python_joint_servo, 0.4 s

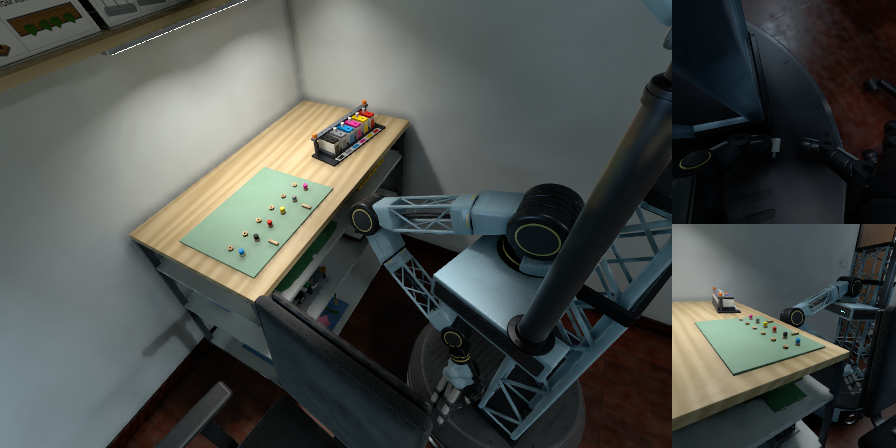R joints -16 108 14 131 -8 -36 -56, -4 182 312, -46 20 -87, 26 96 9, 27, tips 0 -26 158, 30 124 157, 0 24 160, -30 125 157. Torso joints 366. Base. Camera -128 684 1606, 60 -38 -70, -61 -79 -9
arm.servo_j([-0.280, 1.877, 0.250, 2.294, -0.137, -0.623, -0.981])
arm.gripper.move(0.027)
arm.move_thumb(0.000, -0.026, 0.158)
arm.move_index(0.030, 0.124, 0.157)
arm.move_middle(0.000, 0.024, 0.160)
arm.move_ring(-0.030, 0.125, 0.157)
torso.move(0.366)
base.move(0.000, 0.000, 0.000)

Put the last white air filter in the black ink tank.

arm.servo_j([-0.313, 1.888, 0.288, 2.312, -0.049, -0.746, -0.948])
arm.move_thumb(0.000, -0.026, 0.159)
arm.move_index(0.030, 0.124, 0.158)
